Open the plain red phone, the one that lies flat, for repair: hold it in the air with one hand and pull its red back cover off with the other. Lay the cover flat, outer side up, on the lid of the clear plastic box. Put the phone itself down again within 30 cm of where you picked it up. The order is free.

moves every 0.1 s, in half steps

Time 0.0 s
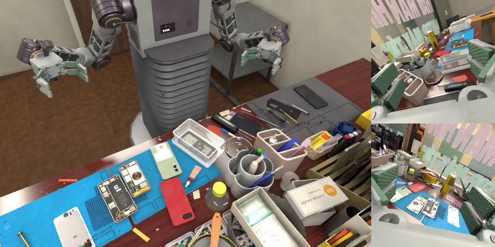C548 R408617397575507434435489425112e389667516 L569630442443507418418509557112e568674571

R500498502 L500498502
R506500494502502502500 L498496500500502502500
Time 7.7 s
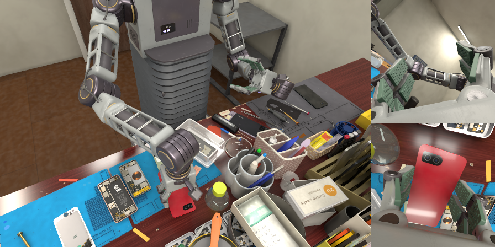C548 R494665328498600503407500464072e429629400 L546619415417450475527425560086e572676524

R503488516500498496500
R506478530499496490500
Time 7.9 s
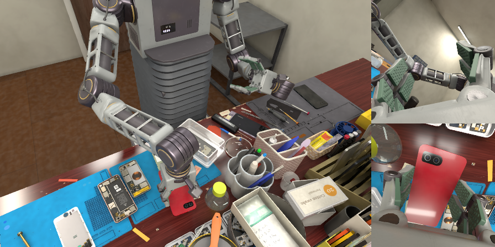C548 R495664330501600503407502463072e428629400 L547619415417450475527425560086e572676524

R509462552501494480500e450506505
R514450569503490474500e430498504
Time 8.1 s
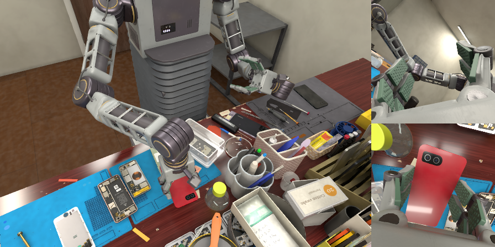C548 R496660335508600503408509461072e423631401 L547619415417450475527425560086e572676524

R516442581502488468500e424500508
R521442589502488466500 L500498502
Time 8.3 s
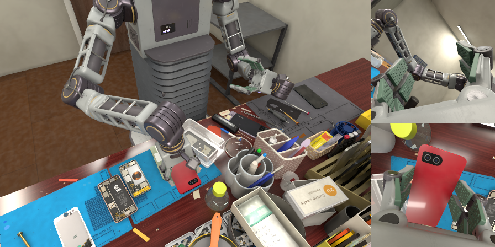C548 R497656342517599503411517458072e414631402 L546619415417450475527425560086e572677524

R521438589504488466500
R521438589504486466500
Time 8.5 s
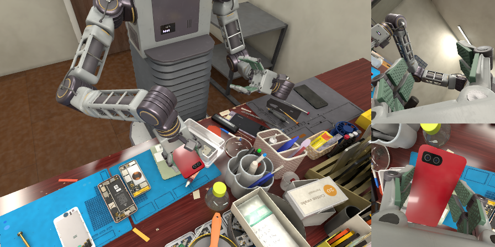C548 R500649353531595505417530453072e408633404 L546619415417450475527425560086e572676524

R521438587504486464500 L500498502500500502500
R521438587502486464500 L500498502
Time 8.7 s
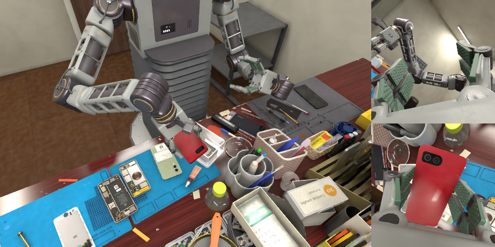C548 R502643362543590508424541449072e404635407 L546619415417450475527425560086e572676524

R521436589504486464500
R521438589504488466500 L500498502
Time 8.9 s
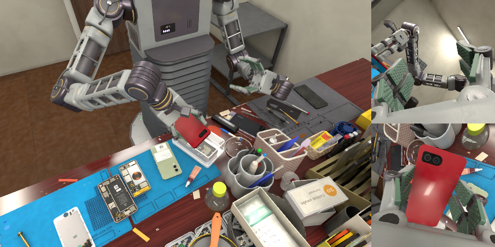C548 R504636371554584511432550446072e400638410 L546619415417450475527425560086e572677524

R521438589504486466500 L496498500
R521436589502486464500e486532529 L490498499
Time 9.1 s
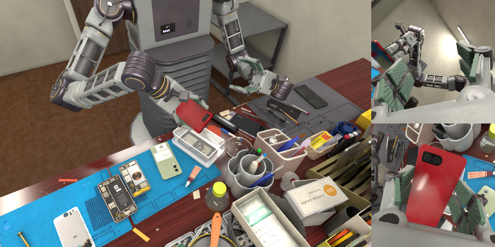C548 R506630380563577514441558444072e397640412 L546620415417450475527425560086e572677524

R519436589502486464500e492536528 L474498493e483502489
R521438589502486464500 L457498490
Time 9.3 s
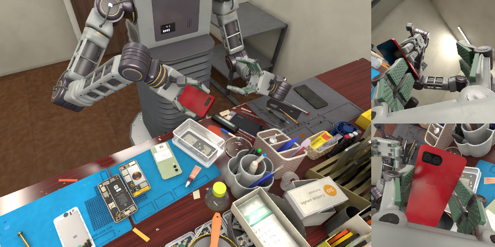C548 R508624389571568517452565441072e395644415 L543620414417450475527425560086e570677523

R519440585504488466500 L439498485
R518442579504488468500 L431496482
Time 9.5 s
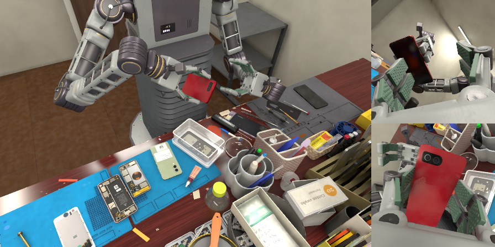C548 R510618398578558521463571440072e395647418 L536620412417450475528425560086e568677522

R513456561503490476500 L429496480
R510472540501494484500 L435498481
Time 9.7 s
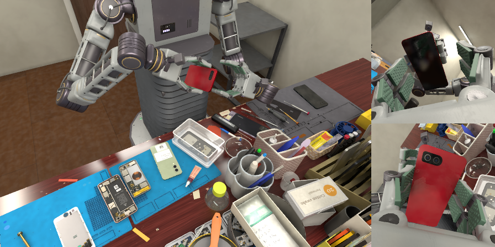C548 R511614403582552524470574440072e395650420 L528620409417450475528425560086e565678520

R505484520 L451498487
R502492508500498498500 L468498494
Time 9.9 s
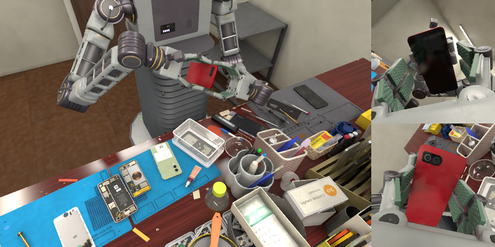C548 R512613405583550524472575440072e395651421 L524620408417450475528425560086e563678519

L486498499
hold
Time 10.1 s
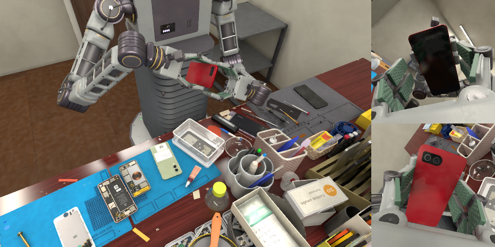C548 R512613405583550525473575439072e396650421 L522620408417450475527425560086e562678518

hold
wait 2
L494494504
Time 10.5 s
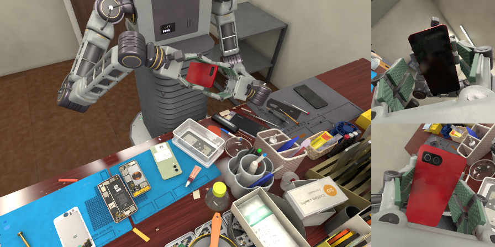C548 R512613405583551525473575439072e396650421 L522620408417450475527425560086e562678519

L488490503500500500495
L480486503
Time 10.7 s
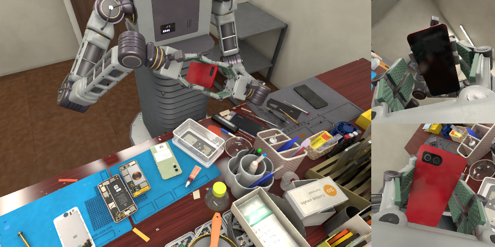C548 R512613405583551525473575439072e396650421 L521619408417450475527425560083e562678518

L476484503500500502497
L478486503e484502495
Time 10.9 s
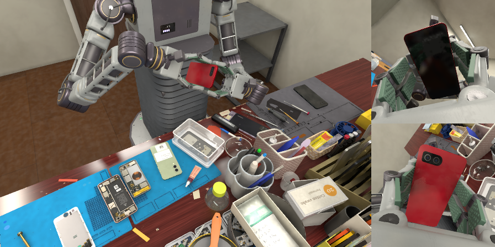C548 R512613405583551525473575439072e396650421 L519618408417449475528425560080e561678518

L484488503
L492492504
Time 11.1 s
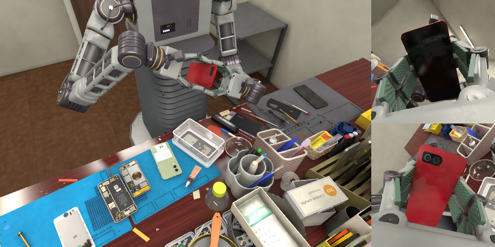C548 R512613405583551525473575439072e396650421 L517617408418449475528425560080e559679518

hold
hold
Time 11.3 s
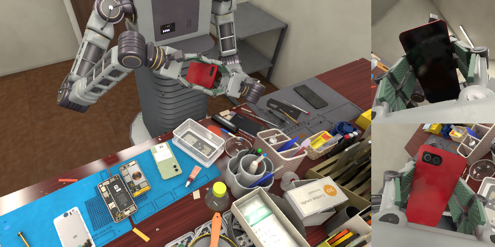C548 R512613405583551525473575439072e396650421 L516617408418449475528425560080e559679518

L502496502500500500490
hold
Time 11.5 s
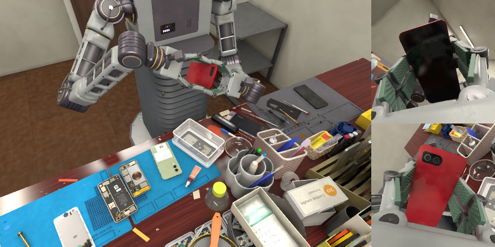C548 R512613405583551525473575439072e396650421 L516616408418449475528425560078e559679518

hold
hold
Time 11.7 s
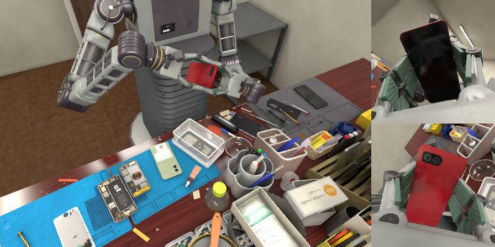C548 R512613405583550525473575439072e396650421 L516617408418449475528425560072e559679518

R500498502500500500495 L500496504498500500490
L500496504498500500490
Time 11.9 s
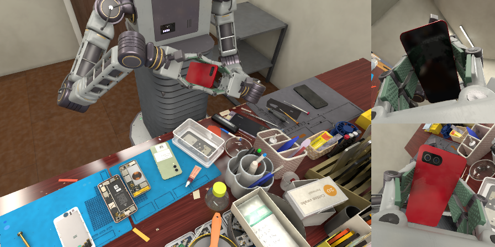C548 R512613405583550525473575439072e396650421 L516617408418449475528425560072e559679518

L500496504500500500490
hold
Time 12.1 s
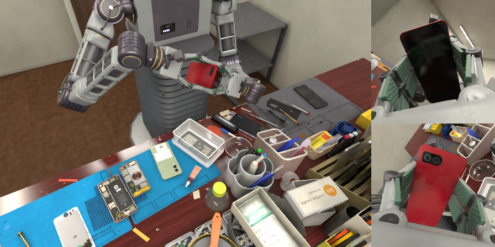C548 R512613405583550525473575439071e396650421 L516617408418449475528425560071e559679518

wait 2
R498496502 L504498504
R494494500 L506500506
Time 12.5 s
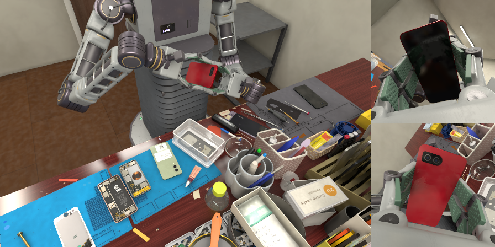C548 R512613405583550525473575439071e395651421 L516617408417449475528425560071e559679518

R490490501 L510502505
R488488499 L514504507
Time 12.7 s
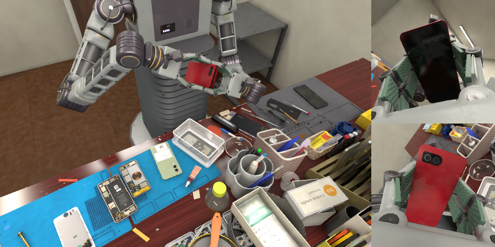C548 R511612404583550525473575439071e395650421 L517617408417449475528425560071e560679518

R490490499 L512504507
R494492500 L508502506
